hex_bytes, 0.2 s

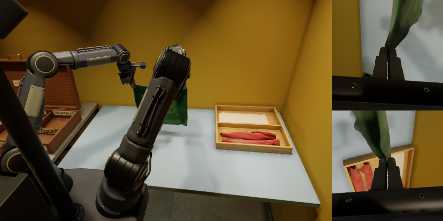R 58 510 965, 21 90 38, 10 -40 91, 2. L -209 511 1012, 7 91 40, -16 41 -90, 2. Base. Camera 1634, -4 56 83, 100 7 0

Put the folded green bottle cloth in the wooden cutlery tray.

8028007FE800800800FFF7FD8017FF800800800FFF83E71D800
